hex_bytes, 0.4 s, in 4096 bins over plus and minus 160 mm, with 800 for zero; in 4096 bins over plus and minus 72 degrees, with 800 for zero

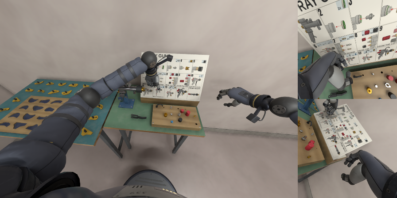R 419 423 369, 4 91 41, -51 -33 79, 30, tips 15 24 125, 24 69 126, 6 69 125, -10 40 66, -22 39 59. L 57 422 470, 30 90 -30, 16 -36 -92, 8, tips 18 -30 106, 18 -64 108, 7 -43 74, -10 -40 66, -22 -39 59. Base. Camera 1395, 0 74 67, 100 0 0

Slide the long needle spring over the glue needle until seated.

800800800800800800AFE800800800800800800800800800800800800800800800A40930B7B93D6608F6E90800800800800800800800800800800800800800800800800800800
